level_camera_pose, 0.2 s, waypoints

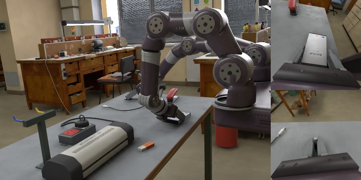R -67 381 1486, -80 57 21, 26 1 96, 15. L 145 380 1077, 50 57 65, 79 0 -61, 75. Base. Camera 1220, -2 22 97, 100 7 0
R483595622420557521526501596015 L536595519550557565579500439075 B500500500

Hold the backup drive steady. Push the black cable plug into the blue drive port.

R483595622420557521526501596000 L536595519550557565579500439064
